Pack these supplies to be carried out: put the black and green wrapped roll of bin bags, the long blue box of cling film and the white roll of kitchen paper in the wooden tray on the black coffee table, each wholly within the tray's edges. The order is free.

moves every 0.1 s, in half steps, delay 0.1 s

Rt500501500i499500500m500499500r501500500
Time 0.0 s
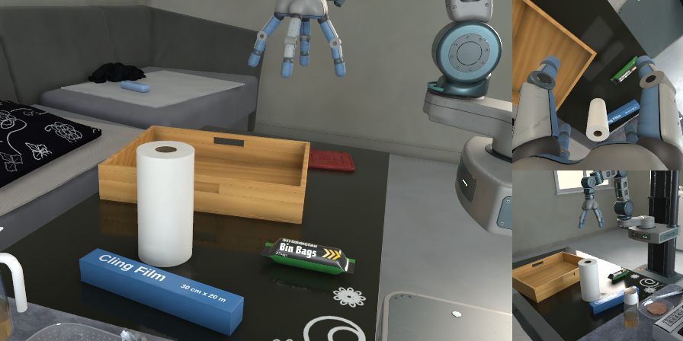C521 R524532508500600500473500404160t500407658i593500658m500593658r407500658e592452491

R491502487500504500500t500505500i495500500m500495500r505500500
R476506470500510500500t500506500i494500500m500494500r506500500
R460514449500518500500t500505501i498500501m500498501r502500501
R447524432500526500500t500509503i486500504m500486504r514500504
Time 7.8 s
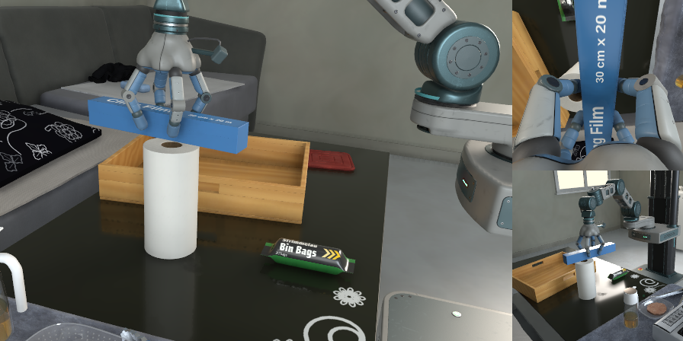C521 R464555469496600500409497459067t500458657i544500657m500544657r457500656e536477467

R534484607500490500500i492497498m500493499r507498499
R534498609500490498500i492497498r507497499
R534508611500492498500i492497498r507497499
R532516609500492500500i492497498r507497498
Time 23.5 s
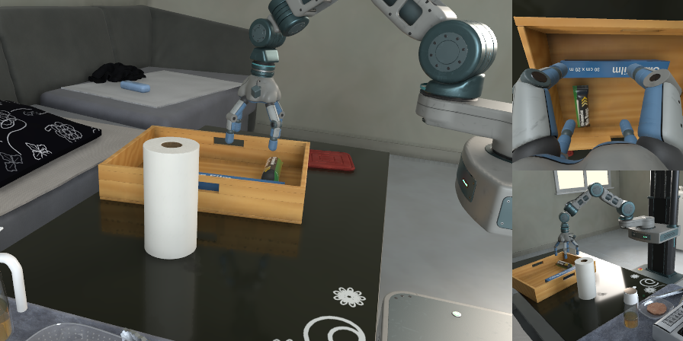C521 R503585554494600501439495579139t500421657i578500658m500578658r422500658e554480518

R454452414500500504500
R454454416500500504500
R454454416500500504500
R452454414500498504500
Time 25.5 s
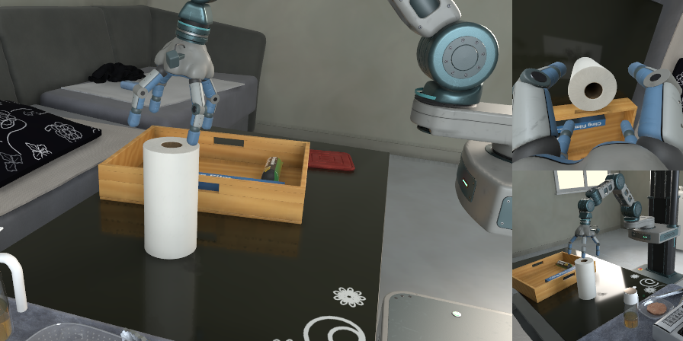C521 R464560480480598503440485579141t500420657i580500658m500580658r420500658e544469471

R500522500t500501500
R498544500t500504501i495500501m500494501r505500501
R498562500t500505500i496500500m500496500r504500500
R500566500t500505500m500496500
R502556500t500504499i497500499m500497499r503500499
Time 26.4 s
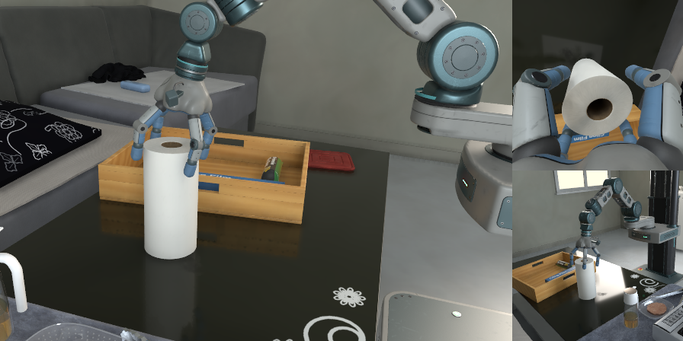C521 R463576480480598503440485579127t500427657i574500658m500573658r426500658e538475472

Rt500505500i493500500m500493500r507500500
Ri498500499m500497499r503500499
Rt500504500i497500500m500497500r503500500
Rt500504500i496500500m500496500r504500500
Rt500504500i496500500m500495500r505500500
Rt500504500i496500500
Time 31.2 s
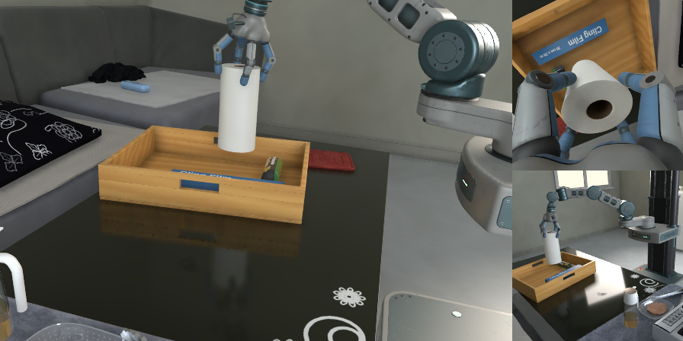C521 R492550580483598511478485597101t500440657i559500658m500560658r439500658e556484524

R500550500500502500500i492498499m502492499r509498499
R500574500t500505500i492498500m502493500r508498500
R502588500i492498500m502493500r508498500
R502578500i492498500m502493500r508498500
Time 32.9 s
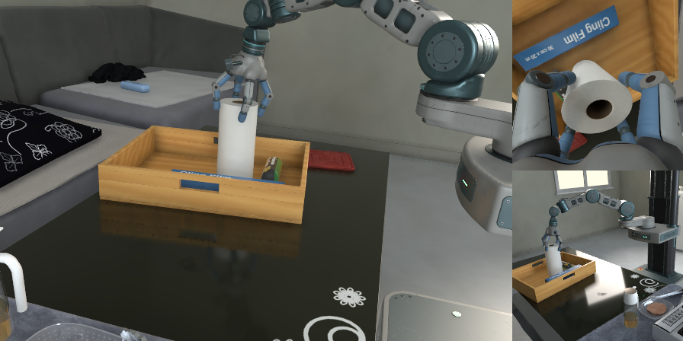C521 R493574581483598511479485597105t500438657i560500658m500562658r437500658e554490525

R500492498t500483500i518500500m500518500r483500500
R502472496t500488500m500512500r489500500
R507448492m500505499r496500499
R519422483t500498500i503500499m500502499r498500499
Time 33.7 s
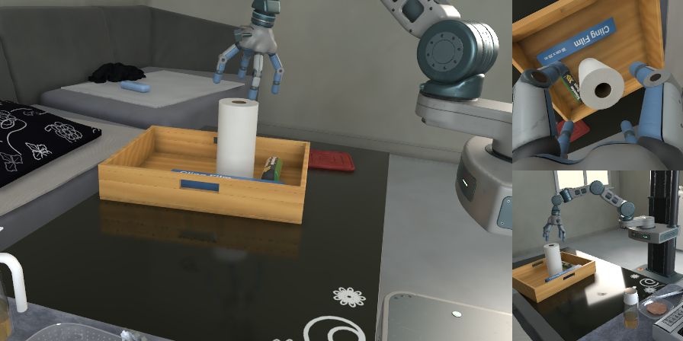C521 R498554575482598512479485597145t500418657i582500658m500582657r418500657e560475518

R524460478
R511482489
hold
hold
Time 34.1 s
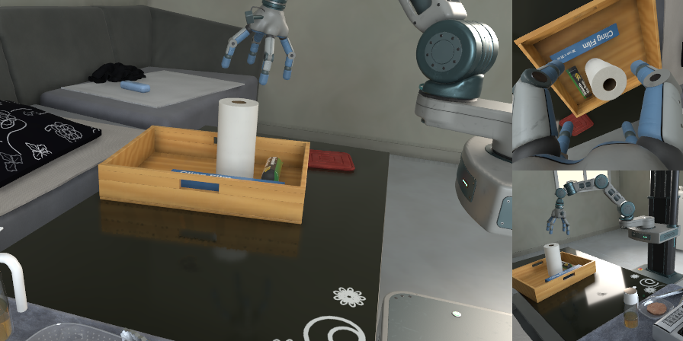C521 R504544570482598512479485597149t500416657i584500658m500584657r416500657e565467513

hold
hold
hold
hold
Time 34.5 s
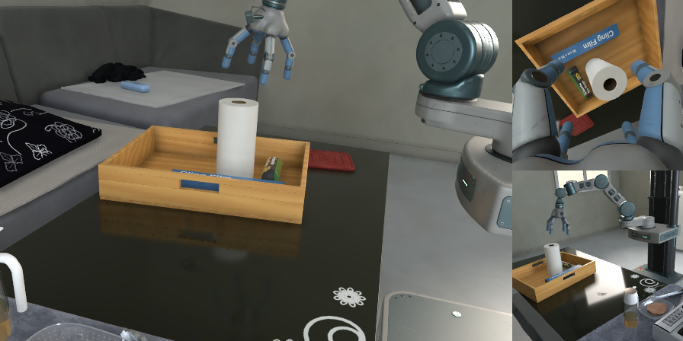C521 R504544571483598511479485597149t500416657i584500658m500584657r416500657e565468513

hold
hold
hold
hold
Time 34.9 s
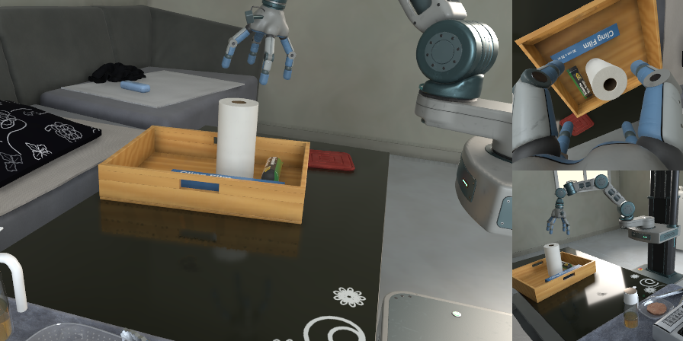C521 R504545571483598511479485597149t500416657i584500658m500584657r416500657e565468513

done
